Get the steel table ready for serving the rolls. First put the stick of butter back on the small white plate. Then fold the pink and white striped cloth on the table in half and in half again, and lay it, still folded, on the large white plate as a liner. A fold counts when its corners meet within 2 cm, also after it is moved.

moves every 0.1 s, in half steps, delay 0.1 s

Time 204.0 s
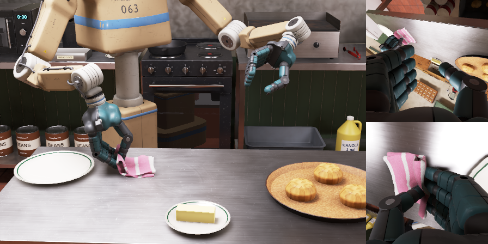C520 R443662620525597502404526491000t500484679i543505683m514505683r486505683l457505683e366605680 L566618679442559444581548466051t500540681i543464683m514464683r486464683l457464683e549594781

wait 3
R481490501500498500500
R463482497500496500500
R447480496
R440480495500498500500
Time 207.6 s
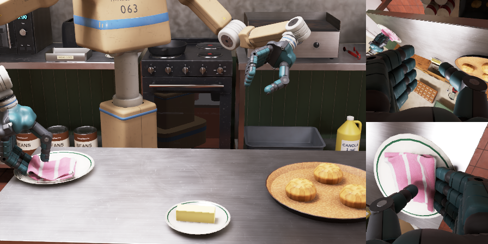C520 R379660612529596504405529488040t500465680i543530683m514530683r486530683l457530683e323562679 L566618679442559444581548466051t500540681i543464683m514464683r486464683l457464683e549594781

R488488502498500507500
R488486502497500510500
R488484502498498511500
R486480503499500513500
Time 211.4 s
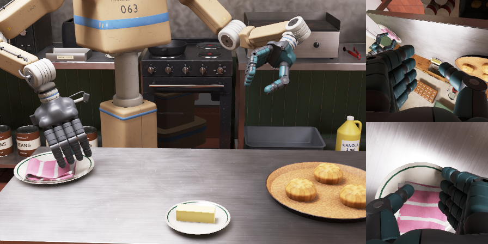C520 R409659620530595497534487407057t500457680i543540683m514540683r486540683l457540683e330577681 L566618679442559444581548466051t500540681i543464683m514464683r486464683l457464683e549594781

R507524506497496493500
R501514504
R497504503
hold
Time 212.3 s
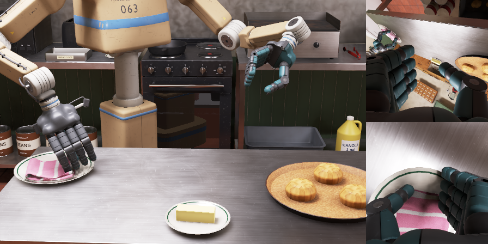C520 R411664621534594497537483408057t500457680i543540683m514540683r486540683l457540683e332583685 L566618679442559444581548466051t500540681i543464683m514464683r486464683l457464683e549594781

hold
hold
Rt500498501
Rt500497501
hold
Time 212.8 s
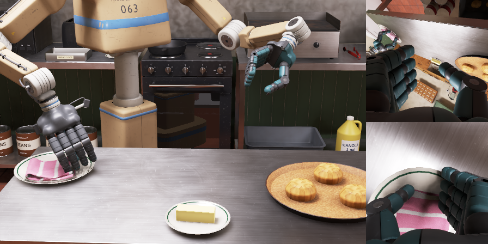C520 R411664621534594497537484408056t500458680i543540683m514540683r486540683l457540683e333583685 L566618679442559444581548466051t500540681i543464683m514464683r486464683l457464683e549594780

hold
Rt500497501
hold
Rt500496501
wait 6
Rt500496500
hold
hold
hold
hold
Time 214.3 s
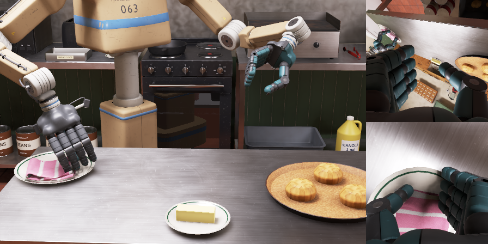C520 R411664620534594498537484408059t500456680i543540683m514540683r486540683l457540683e333583685 L566618679442559444581548466051t500540681i543464683m514464683r486464683l457464683e549594780

Rt500498501
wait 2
R499504503500502500500
R498504501504502499500
Rt500499501
R499504503500500500500
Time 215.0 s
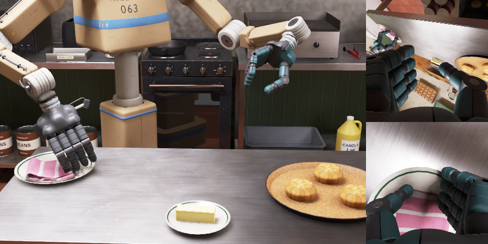C520 R411664620534594500536486408059t500455680i543540683m514540683r486540683l457540683e333584684 L566618679442559444581548466051t500540681i543464683m514464683r486464683l457464683e549594780

hold
hold
R498504501499502498500t500497500i500503500m500503500r500503500l500503500
R497504499499504498500t500491500i500508500m500508500r500508500l500510500
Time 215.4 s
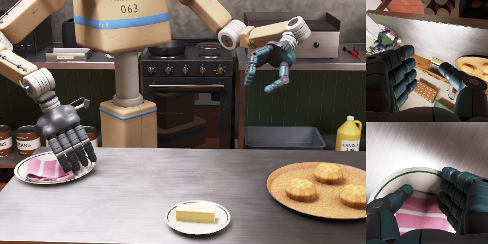C520 R411664620534594500537487408059t500455681i543540683m514540683r486540683l457540683e334584684 L566618679442559444581548466051t500540681i543464683m514464683r486464683l457464683e549594780

R499504496500506500500t500489499i500509500m500509500r500509500l500513500
R498504494t500488499l500513500
R499504496500504500500t500489499l500510500
R499502496t500490500l500509500
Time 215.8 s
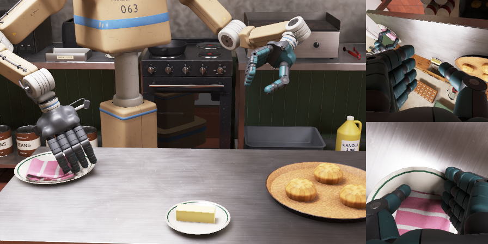C520 R411664619534594500534487407073t500449680i543548683m514548683r486548683l457548683e334584683 L566618679442559444581548466051t500540681i543464683m514464683r486464683l457464683e549594780

R499502498499502498500t500492500
R498500501
R496486501500502500500t500496500
R494470502501502504500t500502500i500499500m500499500r500499500l500501500
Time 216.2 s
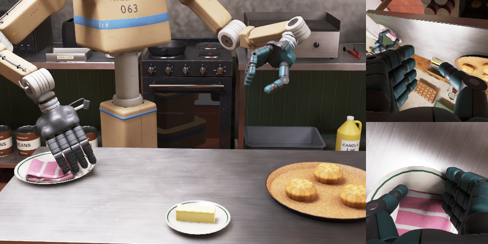C520 R411664618534594499532487406081t500443680i543550683m514550683r486550683l457550683e334584683 L566618679442559444581548466051t500540681i543464683m514464683r486464683l457464683e549594780

R480460499503508514500t500510500i500496500m500496500r500496500l500496500
R467460498504514522500t500518499i500493500m500493500r500493500l500493500
R460466496504516526500t500502500i500500501m500500501r500500501l500500501
R459472494504518528500t500499500i500502500m500502500r500502500l500502500
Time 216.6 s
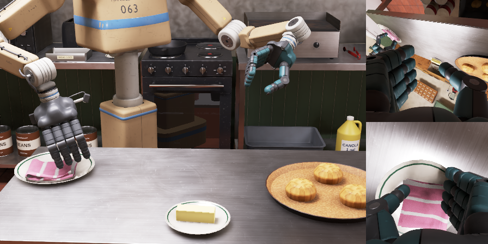C520 R406656617522597499526493404070t500451680i543546683m514546683r486546683l457546683e332578679 L566618679442559444581548466051t500540681i543464683m514464683r486464683l457464683e549594781

R466476496503516525500
R473480497501512519500
R483488500500506511500
hold
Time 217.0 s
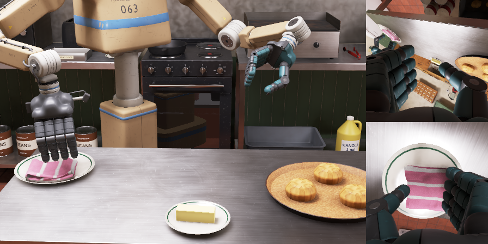C520 R400652616506600500517499401075t500448680i543549684m514549684r486549684l457549684e333575675 L566618679442559444581548466051t500540681i543464683m514464683r486464683l457464683e549594781

hold
hold
hold
R498498501
R499498503
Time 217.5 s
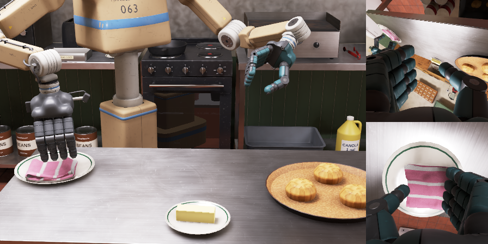C520 R399652616506600500517499401076t500448680i543549683m514549683r486549683l457549683e334576675 L566618679442559444581548466051t500540681i543464683m514464683r486464683l457464683e549594781

R499498503
hold
hold
R505502507498496494500t500503500i500497500m500497500r500497500l500497500
R514506510497492486500t500509500i500492500m500492500r500492500l500492500
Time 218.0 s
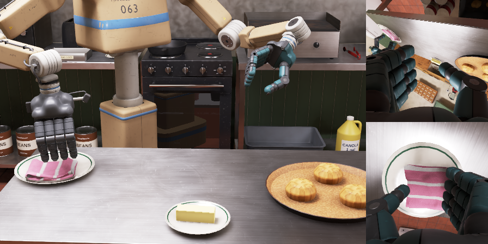C520 R400652616506600500517499401076t500448680i543549683m514549683r486549683l457549683e334576675 L566618679442559444581548466051t500540681i543464683m514464683r486464683l457464683e549594781

R522510513497488480500t500503500i500499500m500499500r500499500l500499500
R525512514496486478500t500511499i500496500m500496500r500496500l500496500
R527514515493486477500t500503500i500496500m500496500r500496500l500496500
R528516517493486477500t500505500i500495500m500495500r500495500l500495500
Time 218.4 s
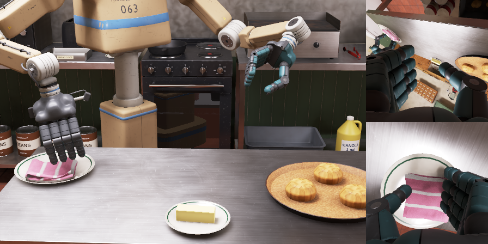C520 R405655618519598499525494403067t500452680i543545684m514545684r486545684l457545684e332576678 L566618679442559444581548466051t500540681i543464683m514464683r486464683l457464683e549594781

R527518515493488477500i500495500m500495500r500495500l500495500
R524522512492490479500t500509499
R514524508495494487500t500502501
R504526505498498494500t500506499i500497499m500497499r500497499l500497499
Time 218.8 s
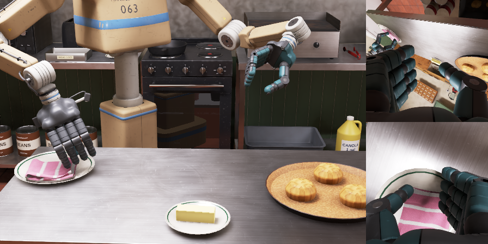C520 R412659620535594497533485407057t500457680i543540684m514540684r486540684l457540684e331579683 L566618679442559444581548466051t500540681i543464683m514464683r486464683l457464683e549594781

R499518503t500498501i500499500m500499500r500499500l500499500
R497510503
R497504503
R497506503
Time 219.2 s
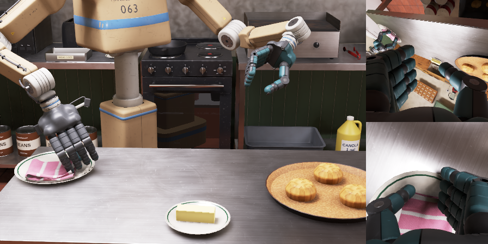C520 R413664621538593497533483407053t500460680i543539683m514539683r486539683l457539683e332583685 L566618679442559444581548466051t500540681i543464683m514464683r486464683l457464683e549594781

Rt500497501l500501500
Rt500496501
hold
Rt500495501
R497506503
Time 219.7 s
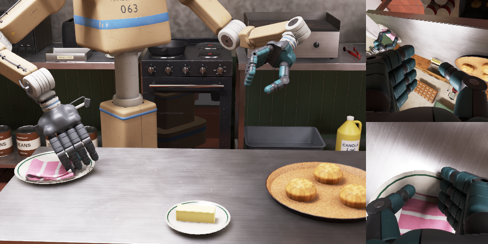C520 R413664621538593498533484407053t500460680i543539684m514539684r486539684l457539684e333583685 L566618679442559444581548466051t500540681i543464683m514464683r486464683l457464683e549594780

Rt500495501
Rt500494501
hold
hold
Rt500494501
hold
hold
Rt500495502
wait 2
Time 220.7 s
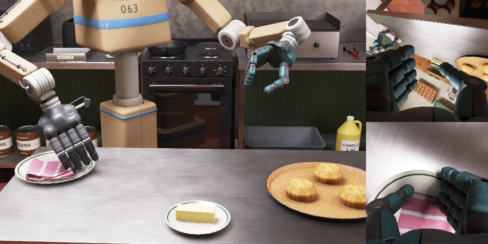C520 R413664621538593498533484407056t500457680i543539684m514539684r486539684l457539684e333583685 L566618679442559444581548466051t500540681i543464683m514464683r486464683l457464683e549594780

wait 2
Rt500496501
Rt500493501i500504500m500504500r500504500l500505500
R498506501498502501500t500487500i500509500m500509500r500509500l500512500
R497506499500504500500t500485500l500513500
R497506497500504500500t500485500l500512500
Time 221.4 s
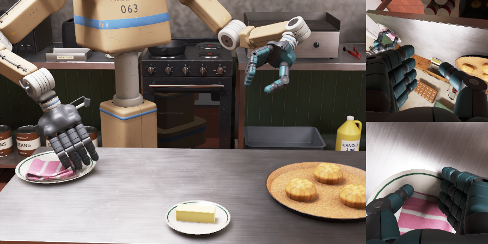C520 R413664620538593498533485407060t500456681i543542684m514542684r486542684l457542684e333584685 L566618679442559444581548466051t500540681i543464683m514464683r486464683l457464683e549594780

R496506500500504500500t500486500
R497506499500504500500l500508500
R499504498500504500500
R499504498t500491500
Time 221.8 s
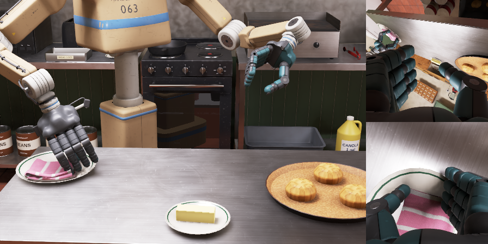C520 R413664619538593499530487406073t500448680i543547683m514547683r486547683l457547683e334584684 L566618679442559444581548466051t500540681i543464683m514464683r486464683l457464683e549594780

R500502500498502501500t500493500
R498490501t500502500i500499500m500499500r500499500l500501500
R494474502498502501500t500509499i500497500m500497500r500497500l500497500
R480462499501506508500t500518498i500494499m500494499r500494499l500494499
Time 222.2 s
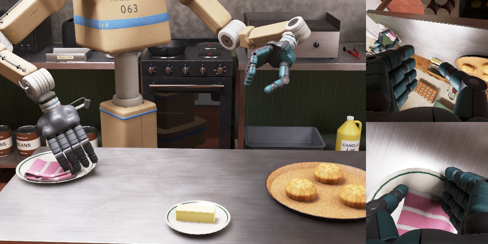C520 R413663619537593499529487405078t500443680i543548683m514548683r486548683l457548683e334583683 L566618679442559444581548466051t500540681i543464683m514464683r486464683l457464683e549594780

R463460499505510519500t500522497i500491499m500491499r500491499l500491499
R452466499505512524500t500501500i500499500m500499500r500499500l500499500
R449470496504514526500t500494501i500505501m500505501r500505501l500505501
R449474496504514526500
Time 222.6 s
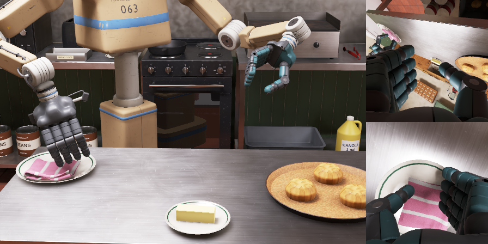C520 R406656618526597499524492403056t500459679i543541683m514541683r486541683l457541683e330575679 L566618679442559444581548466051t500540681i543464683m514464683r486464683l457464683e549594781

R453474494503512525500t500493501
R463478497501510521500
R471484498500508517500
R483490500
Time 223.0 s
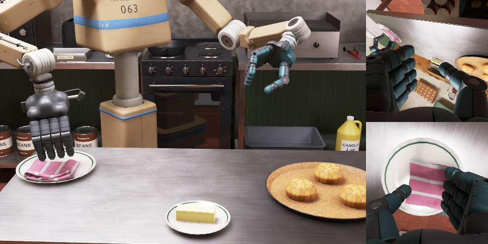C520 R397651616508600500515498401070t500451680i543547684m514547684r486547684l457547684e330570675 L566618679442559444581548466051t500540681i543464683m514464683r486464683l457464683e549594781

hold
hold
R497498503499500503500
R501500504495500508500
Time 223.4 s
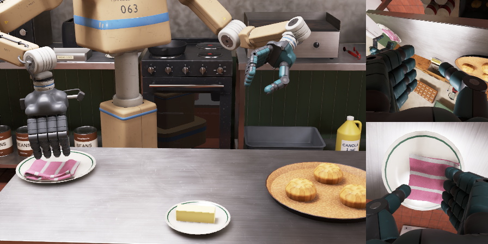C520 R395650616504600500513499401071t500450680i543547684m514547684r486547684l457547684e330570674 L566618679442559444581548466051t500540681i543464683m514464683r486464683l457464683e549594781

R507502506490500514500
R511502507487498522500
R513502506482498526500
R515502507481500529500
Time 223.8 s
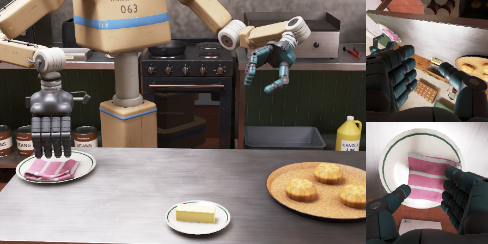C520 R396651616493600494514495401071t500450680i543547684m514547684r486547684l457547684e335579676 L566618679442559444581548466051t500540681i543464683m514464683r486464683l457464683e549594781

R514502508483500528500
R514502508483498528500
R514504508483498530500
R514506508483500530500
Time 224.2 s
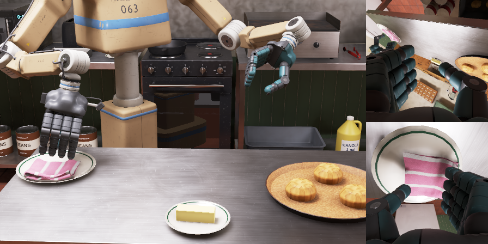C520 R399651617474595481517485403071t500450680i543547684m514547684r486547684l457547684e350598683 L567618679442559444581548466051t500540681i543464683m514464683r486464683l457464683e549594781

R514506508483500530500
R514506510483500530500
R514506510483498530500
R514506508483498530500
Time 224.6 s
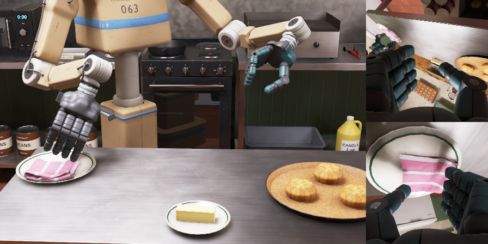C520 R402653618455584470521478405071t500450680i543547684m514547684r486547684l457547684e371614695 L567618679442559444581548466051t500540681i543464683m514464683r486464683l457464683e549594781

R514506508483498530500
R512506508486498525500
R509504507488498519500
R504502505493498511500
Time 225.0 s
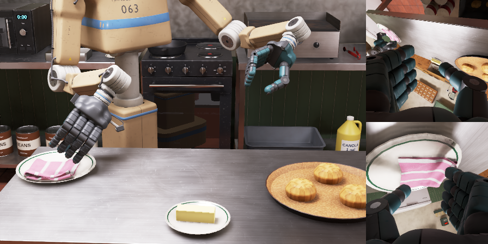C520 R405654619439570461527473408071t500450680i543547684m514547684r486547684l457547684e388620707 L567618679442559444581548466051t500540681i543464683m514464683r486464683l457464683e549594781

R501502502
hold
R496500501500500500500
R499498503t500497500i500503500m500503500r500503500l500503500
